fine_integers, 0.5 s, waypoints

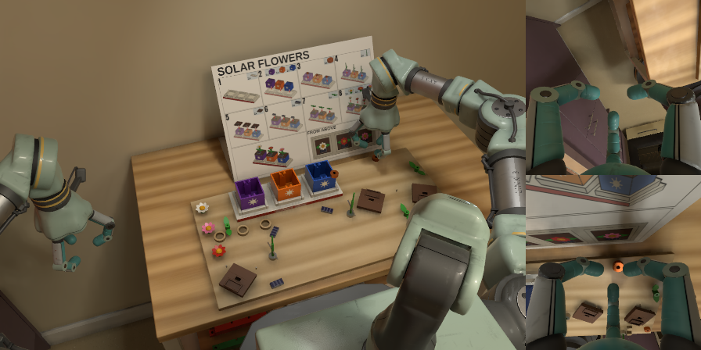R 616 -325 47, 0 -1 -100, -55 -83 1, 31, tips 0 -24 133, 20 11 132, -20 12 133. L 448 386 147, 0 0 -100, 13 -99 0, 42, tips 0 29 132, 25 -14 132, -25 -14 132. Base. Camera -115 177 847, 66 -18 -73, -29 -96 -3
61599,-32472,4652,30014,-9078,-8,3073,0,-2352,13277,2024,1149,13243,-2027,1151,13279,44821,38624,14690,-31336,-2089,4,4210,0,2937,13233,2502,-1446,13233,-2502,-1445,13233,0,0,0

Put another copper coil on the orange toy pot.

61552,-32481,1017,30129,-8968,3,3064,0,-2286,13254,2034,1131,13224,-2048,1171,13293,44846,38600,14680,-31334,-2086,10,4240,0,2964,13157,2523,-1470,13245,-2523,-1468,13246,9,-8,-1
